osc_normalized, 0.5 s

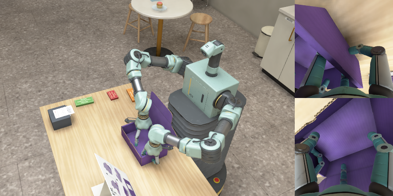R 460 -2 866, 0 6 -100, -89 -46 -3, 131, tips 0 -74 147, 63 36 148, -64 36 148. L 481 121 819, 0 -14 -99, 6 99 -14, 4, tips 0 21 132, 1 0 133, -8 -1 132. Base. Camera 1045 907 2127, -41 -62 -67, -85 52 4

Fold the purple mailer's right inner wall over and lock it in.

[0.015, 0.137, 0.068, 0.289, -0.018, 0.001, -1.00, 0.000, 0.000, 0.000, 0.000, 0.000, 0.000, 0.000, 0.000, 0.000, 0.001, -0.002, 0.000, 0.000, 0.000, 0.000, 0.78, 0.000, 0.000, 0.000, 0.000, 0.000, 0.000, 0.000, 0.000, 0.000, 0.000, 0.000, 0.001]
